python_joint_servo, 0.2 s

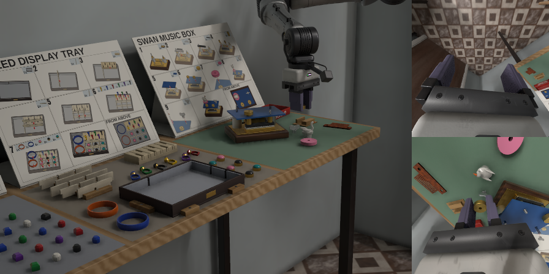R joints 33 84 -49 106 81 -76 -29, 397 -519 80, 0 0 -100, 76 -65 0, 24. L joints 88 10 -82 91 88 -97 81, 497 -48 232, 0 0 -100, 0 -100 0, 94. Torso joints 368. Base. Camera 1998 -544 479, -95 -14 -29, -14 99 -3
right.servo_j([0.581, 1.467, -0.856, 1.849, 1.413, -1.331, -0.499])
right.gripper.move(0.024)
left.servo_j([1.532, 0.168, -1.439, 1.583, 1.534, -1.697, 1.410])
left.gripper.move(0.094)
torso.move(0.368)
base.move(0.000, 0.000, 0.000)

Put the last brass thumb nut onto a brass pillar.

right.servo_j([0.607, 1.455, -0.838, 1.785, 1.431, -1.369, -0.951])
right.gripper.move(0.000)
